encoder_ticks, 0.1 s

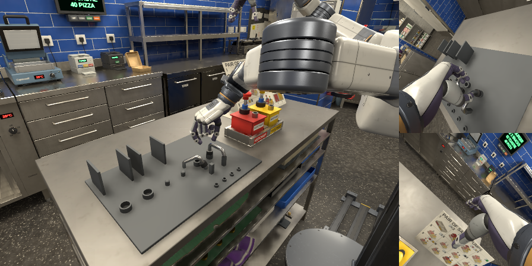R joints 113 24 -68 72 -107 101 -136, 623 -125 445, 0 0 -100, 100 0 0, 96, tips 15 -12 123, 21 106 124, 4 106 125, -13 107 122, -28 104 102. L joints 109 56 -120 117 58 -85 112, 526 314 87, 0 -1 -100, -67 -74 1, 34, tips 15 -23 124, 23 -71 126, 6 -71 126, -10 -40 66, -22 -39 59. Torso joints 658. Base. Camera 199 843 421, 50 -74 -45, -83 -56 0
3338,2319,1270,2865,829,3196,500,96,15,-12,123,21,106,124,4,106,125,-13,107,122,-28,104,102,3288,2687,686,3382,2709,1079,3327,34,15,-23,124,23,-71,126,6,-71,126,-10,-40,66,-22,-39,59,658,0,0,2048

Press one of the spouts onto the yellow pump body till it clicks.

3338,2318,1270,2863,829,3196,499,96,15,-12,123,21,106,124,4,106,125,-13,107,122,-28,104,102,3270,2669,664,3396,2685,1084,3379,33,15,-23,124,23,-71,126,6,-71,126,-10,-40,66,-21,-40,59,658,0,0,2048
